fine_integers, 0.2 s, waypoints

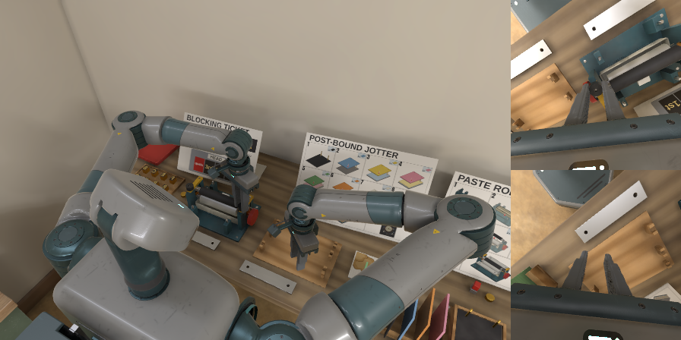R 434 -139 85, 0 0 -100, 71 71 0, 34. L 522 99 118, 0 0 -100, 36 93 0, 25. Base. Camera -123 -306 992, 64 35 -68, 46 -89 -2
43418,-13899,8466,11996,29024,-10,3435,52211,9923,11798,-5804,-30830,13,2505,0,0,0

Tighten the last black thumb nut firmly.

43421,-13896,8467,11993,29020,-30,3435,52243,9963,11813,-5531,-30879,11,1513,4,1,2
